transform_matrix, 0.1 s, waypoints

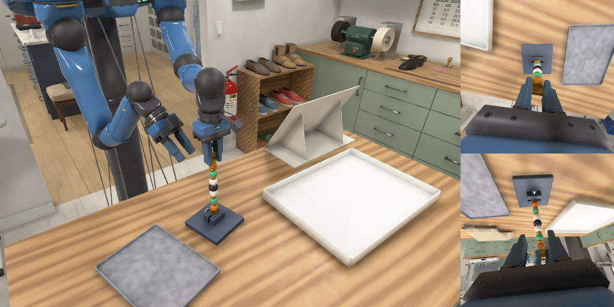R 554 -148 242, 67 15 -73, -22 98 0, 42. L 651 -127 256, 0 0 -100, -15 -99 0, 23. Base. Camera 1186 -654 730, -57 64 -52, 75 67 0
right matrix: -0.714 -0.217 0.666 0.554 -0.158 0.976 0.149 -0.148 -0.682 0.001 -0.731 0.242; gripper: 0.042
left matrix: 0.989 -0.148 0.001 0.651 -0.148 -0.989 0.000 -0.127 0.001 0.000 -1.000 0.256; gripper: 0.023
base: 0.000 0.000 0.000

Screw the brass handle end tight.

right matrix: -0.712 -0.218 0.668 0.554 -0.160 0.976 0.148 -0.148 -0.684 -0.001 -0.729 0.243
left matrix: 0.981 -0.192 0.001 0.651 -0.192 -0.981 0.000 -0.127 0.001 0.000 -1.000 0.257; gripper: 0.035
